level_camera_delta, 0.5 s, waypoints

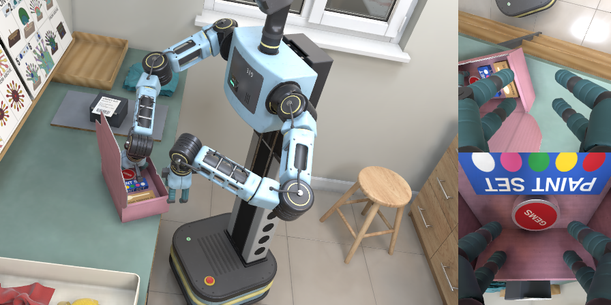R -165 1110 1165, -23 86 45, -89 0 -45, 67, tips 19 -42 131, 19 42 131, -19 41 131, -19 -41 131. L 10 963 930, -5 96 26, 20 26 -94, 41, tips 18 29 131, 19 -29 131, -19 -29 131, -19 28 131. Base. Camera 1960, 11 64 76, 98 -18 0

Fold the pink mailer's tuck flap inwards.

R515400489481457478469t500514500i500485500m500486500r500514500 L500500500500500500501t500500500i500500500m500500500r500500500 B500500500
